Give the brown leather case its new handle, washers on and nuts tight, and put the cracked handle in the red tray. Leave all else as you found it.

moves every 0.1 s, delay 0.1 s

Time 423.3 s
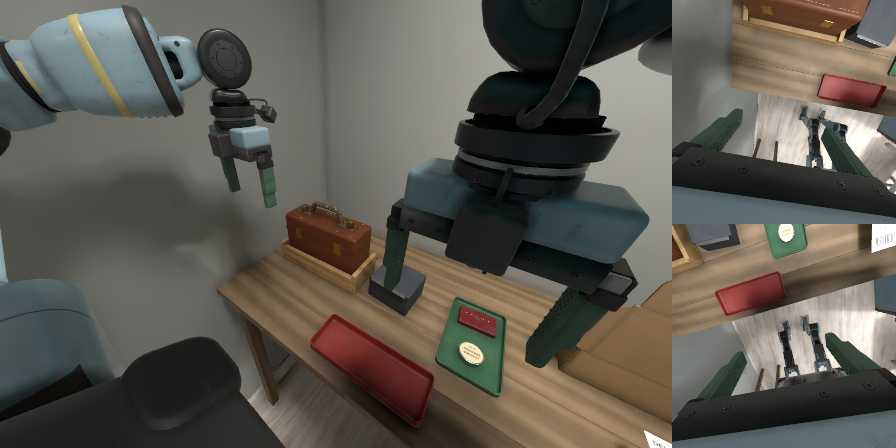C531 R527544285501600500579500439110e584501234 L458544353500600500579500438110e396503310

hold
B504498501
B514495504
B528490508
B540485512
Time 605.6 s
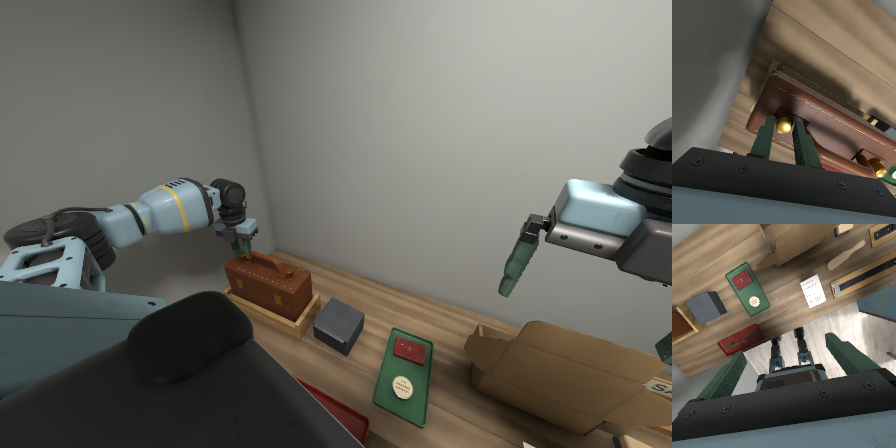C531 R561549288500600500579500439110e609514231 L426613392500600500600500494026e390554324

L500500500500443499500
L500500500500443500500
L500500500500443500500
L500500500500443500500
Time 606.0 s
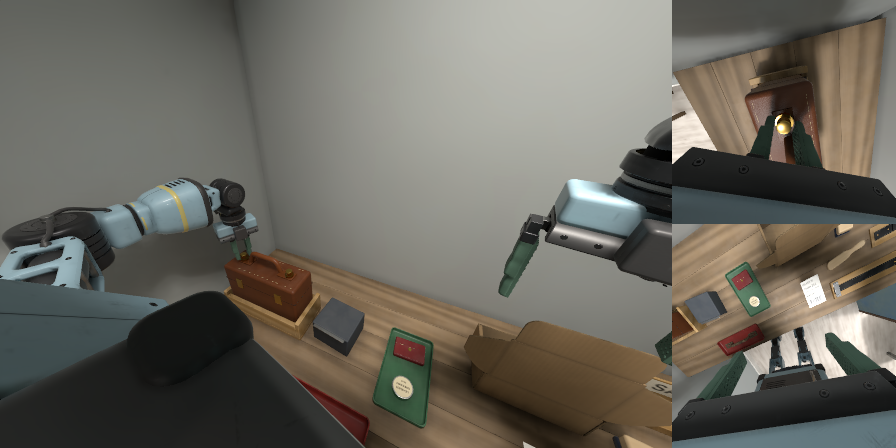C531 R561549288500600500579500439110e609514231 L426613392500600500570500571026e390554324

L500500500500443500500
L500500500500443500500
L500500500501444500500
L500500500501445500500
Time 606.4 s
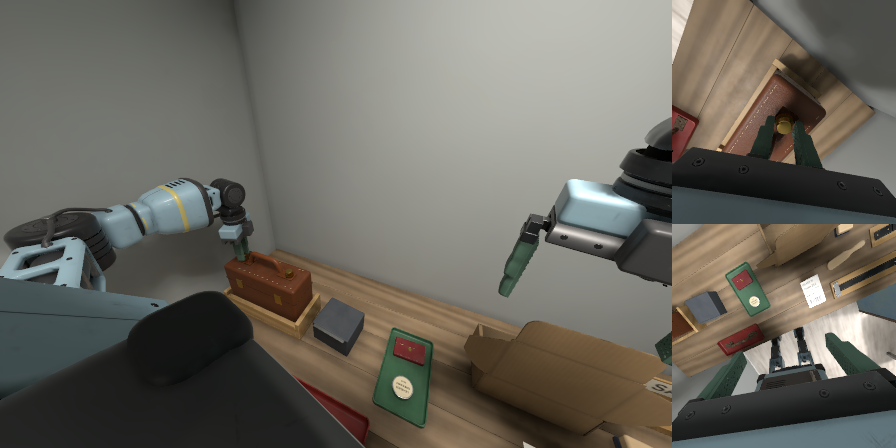C531 R561549288500600500579500439110e609514231 L426613392500600500481500598026e390554324

L500500500500462500500
hold
hold
L500500500500500500500
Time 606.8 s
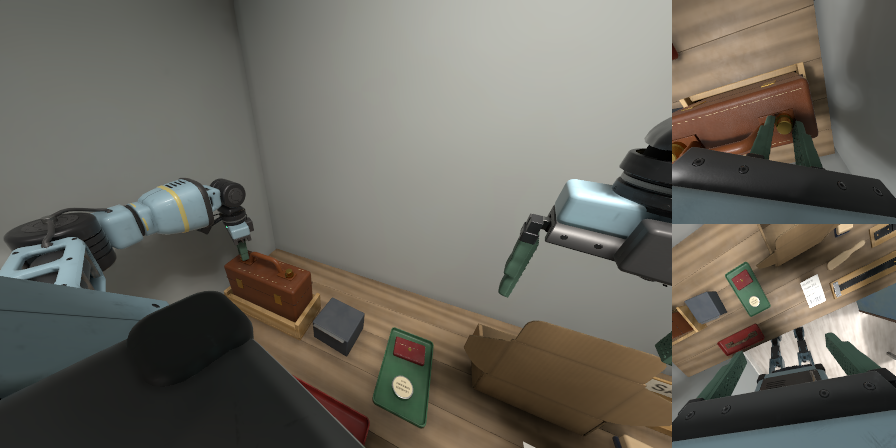C531 R561549288500600500579500439110e609514231 L426613392500600500441500581026e390554324

hold
L500500500500501500474
L500500500500507500500
L500500500500516500500
L500500500500532500500
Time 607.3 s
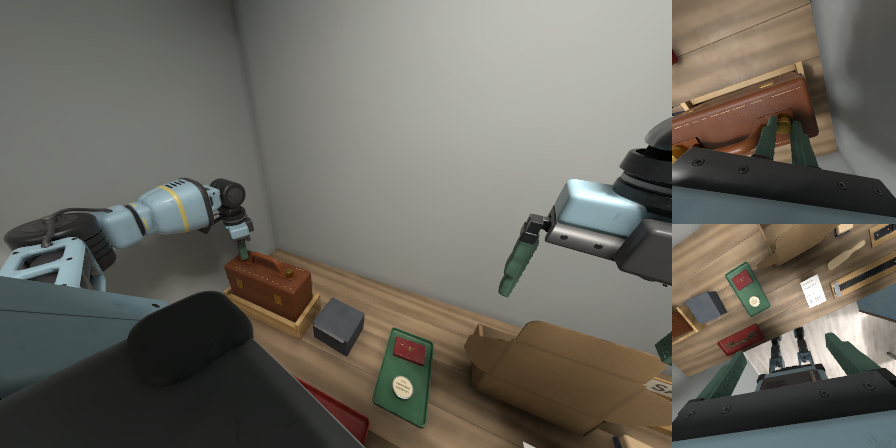C531 R561549288500600500579500439110e609514231 L426613392500600500451500587019e390554324

L500500500500547500500
L500500500500555500500
L500500500500557500500
L500500500500557500500
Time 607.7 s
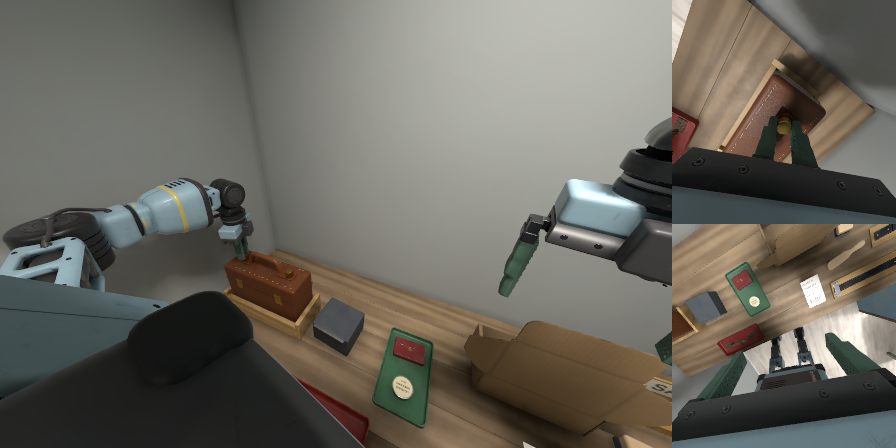C531 R561549288500600500579500439110e609514231 L426613392500600500526500597019e390554324

L500500500500556500500
L500500500500557500500
L500500500500557500500
L500500500500557500500
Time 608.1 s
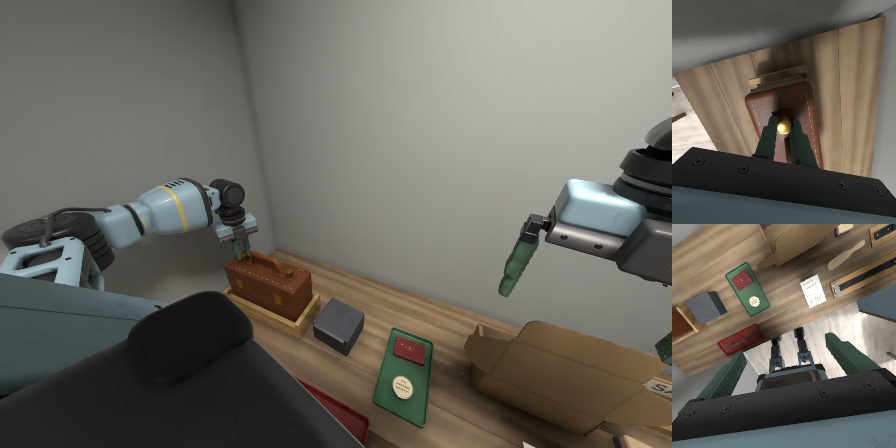C531 R561549288500600500579500439110e609514231 L426613392500600500584500554019e390554324

L500500500500557501500
L500500500500557501500
L500500500500557501500
L500500500500557501500
